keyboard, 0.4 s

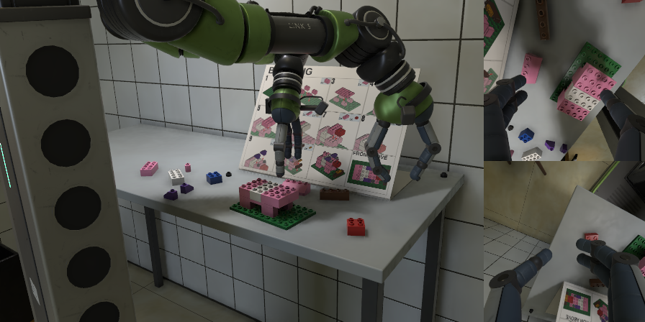R 254 265 711, 1 100 0, -99 1 15, 33, tips 0 -26 146, 12 24 147, -12 24 147. L 79 297 898, -1 100 0, -32 0 -95, 101, tips 0 59 146, 12 -59 147, -12 -59 147. Base. Camera 1138, -2 31 95, 100 6 0

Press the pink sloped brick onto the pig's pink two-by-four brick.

L> d10 f9 w28 q29 thumb 0 7 -1 index 0 -3 -1 middle 0 -3 -1
